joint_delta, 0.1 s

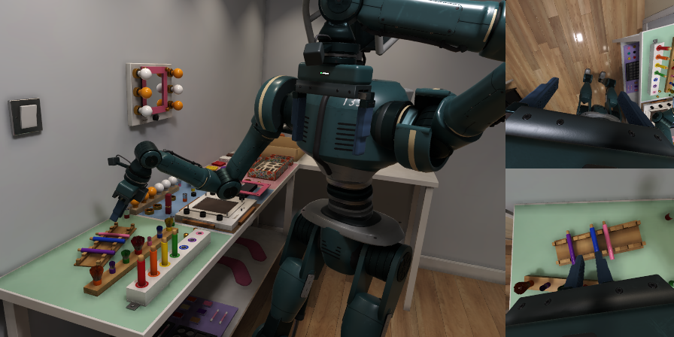R joints 11 26 10 105 8 -99 41, 456 -460 110, 31 -34 -89, -76 -65 -1, 21. L joints 133 43 -102 107 -55 98 -117, 379 173 438, 0 0 -100, 0 -100 0, 110. Torso joints 456. Base. Camera 894 518 556, -68 -68 -27, -71 70 5

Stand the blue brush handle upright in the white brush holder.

R567527523379565481442500 L499501500501499499500500 B500500500
